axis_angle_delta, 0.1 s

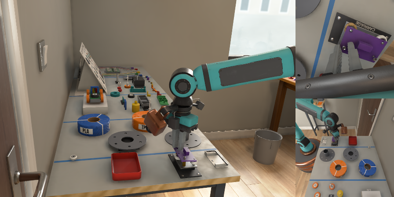R 619 -149 60, -1 0 -100, -66 76 0, 14. Base. Camera 818 615 494, -11 -94 -32, -99 10 4

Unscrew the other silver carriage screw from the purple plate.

position: 0.0 0.0 0.0; rotation: -0.01 -0.01 -1.00 37.0
